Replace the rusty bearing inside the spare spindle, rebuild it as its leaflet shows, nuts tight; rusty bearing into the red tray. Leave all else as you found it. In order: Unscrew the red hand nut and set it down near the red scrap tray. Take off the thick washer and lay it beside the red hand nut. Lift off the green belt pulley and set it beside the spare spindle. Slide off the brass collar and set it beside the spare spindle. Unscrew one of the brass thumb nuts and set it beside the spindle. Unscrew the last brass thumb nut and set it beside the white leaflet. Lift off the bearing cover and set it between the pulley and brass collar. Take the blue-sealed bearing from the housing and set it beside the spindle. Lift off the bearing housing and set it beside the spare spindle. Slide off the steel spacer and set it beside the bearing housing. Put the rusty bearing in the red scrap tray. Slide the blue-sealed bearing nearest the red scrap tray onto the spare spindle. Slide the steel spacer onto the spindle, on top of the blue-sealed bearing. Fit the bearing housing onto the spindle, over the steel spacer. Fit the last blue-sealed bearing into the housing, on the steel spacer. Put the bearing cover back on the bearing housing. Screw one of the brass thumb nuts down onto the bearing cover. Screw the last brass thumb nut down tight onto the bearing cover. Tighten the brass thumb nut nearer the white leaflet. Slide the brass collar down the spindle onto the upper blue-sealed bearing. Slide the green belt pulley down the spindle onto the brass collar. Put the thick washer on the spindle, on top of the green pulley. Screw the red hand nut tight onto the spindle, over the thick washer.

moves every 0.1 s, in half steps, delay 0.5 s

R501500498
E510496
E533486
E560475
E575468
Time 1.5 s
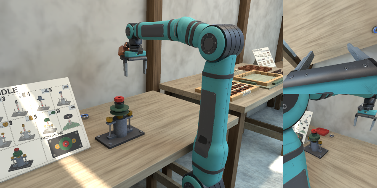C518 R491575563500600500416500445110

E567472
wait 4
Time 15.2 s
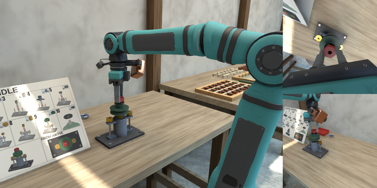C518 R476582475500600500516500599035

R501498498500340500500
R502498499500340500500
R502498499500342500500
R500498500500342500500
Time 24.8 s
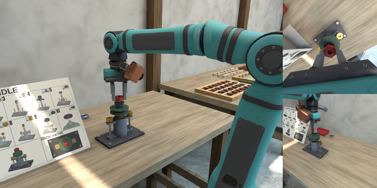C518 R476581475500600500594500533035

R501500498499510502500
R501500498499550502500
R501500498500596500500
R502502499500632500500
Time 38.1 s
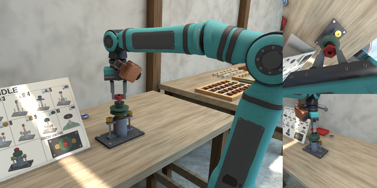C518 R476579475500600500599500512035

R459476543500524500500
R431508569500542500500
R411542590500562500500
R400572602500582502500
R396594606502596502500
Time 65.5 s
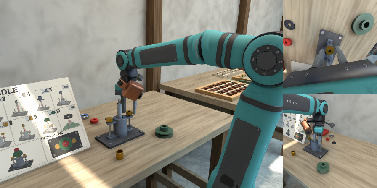C518 R486599483500600500591500458037

R500502498502660500500
R502500500502660500500
R502500500502658500500
R502500499501658502500
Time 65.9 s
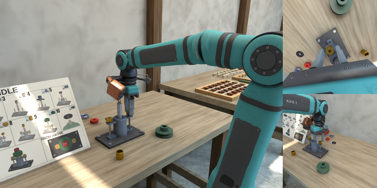C518 R486599483500600500531500405037

R502502499501658502500
R500502497501660501500
R501502498500660500500
R501500498500660500500
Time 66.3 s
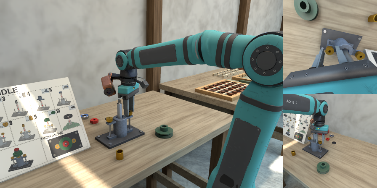C518 R486599483500600500450500413037

R500500500500658500500
R500500500500658498500
R500500500499658498500
R501502497499660498500
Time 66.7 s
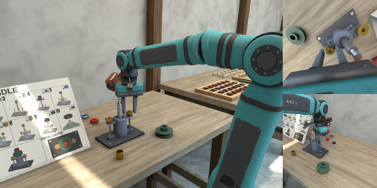C518 R486599483500600500402500478037

R502502499502660499500
R501502498501660498500
R501500498501656498500
R500500498500622500500
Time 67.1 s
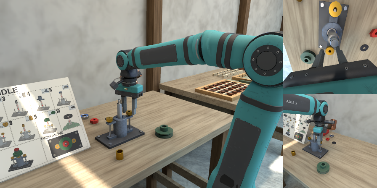C518 R486599483500600500418500557037

R500500498500576500463
hold
hold
hold
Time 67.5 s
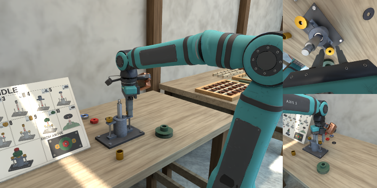C518 R486600483500600500487500599037

R502500499500498500500
R502500499500462500500
R502500499500418500500
R501500498500376500500
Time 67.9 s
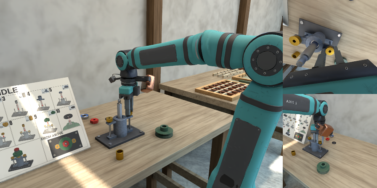C518 R486600483500600500530500596026

R500500498500354500500
R500500498500346500500
R500500498500342500500
R501500498500342500500
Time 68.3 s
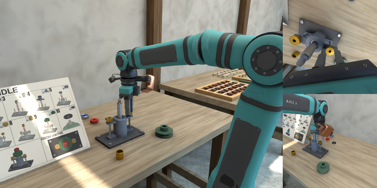C518 R486600483500600500523500597026

R501500498500340500500
R501498499500340500500
R500498500500340500500
R500498500500342500500
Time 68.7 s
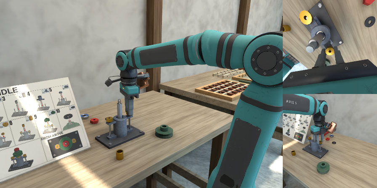C518 R486599483500600500452500588026

R500498500500342500500
R500498500500342500500
R500496500500340500500
R500496500500340500500
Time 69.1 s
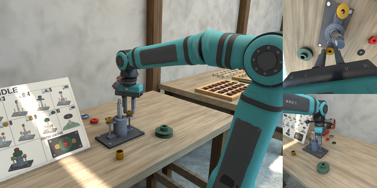C518 R486599483500600500403500523026

R500496500500340500500
R500496500500340500500
R499496498500340500500
R500496498500342500500
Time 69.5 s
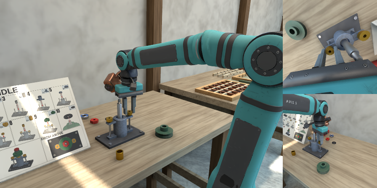C518 R486599483500600500417500444026

R500496498500342500500
R500496498500342500500
R501496498500340500500
R501496498500340500500
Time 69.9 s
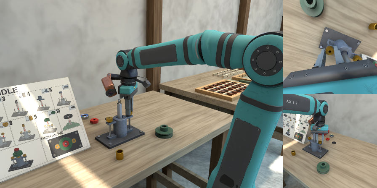C518 R486599483500600500486500401026

R501496499500340500500
R499496498500342500500
R499496498500370500500
R500496498500414500500
